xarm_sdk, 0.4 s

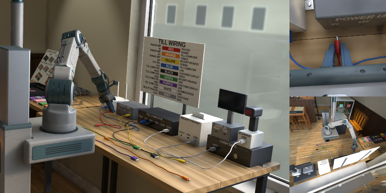R 597 398 856, 47 1 -89, 2 -100 1, 12. Base. Camera -694 -1531 1410, 61 77 -19, 79 -61 7
arm.set_servo_cartesian([597.0, 398.0, 855.6, 179.6, -27.7, 1.6])
arm.set_gripper_position(90)
base.move(0.0, 0.0, 0.0)

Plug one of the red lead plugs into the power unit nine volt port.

arm.set_servo_cartesian([611.6, 398.4, 857.4, 179.6, -28.4, 1.6])
arm.set_gripper_position(0)
